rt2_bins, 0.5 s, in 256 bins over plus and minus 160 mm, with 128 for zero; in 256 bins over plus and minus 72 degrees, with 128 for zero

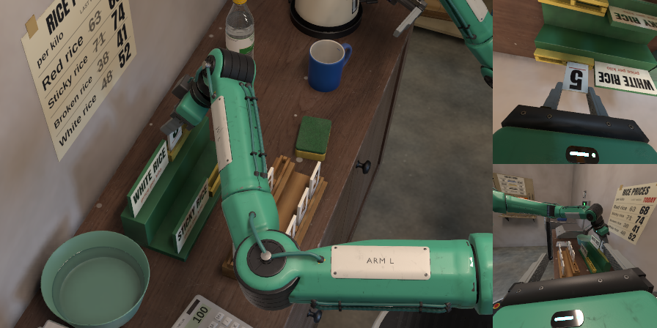R 444 -255 309, 32 95 -7, 92 -29 28, 110. L 755 24 183, 56 -3 -83, 6 100 1, 49. Camera 306 908 1316, 20 -58 -79, -95 -33 0

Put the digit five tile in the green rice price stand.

0 128 128 128 128 128 128 0 128 128 119 128 128 128 168
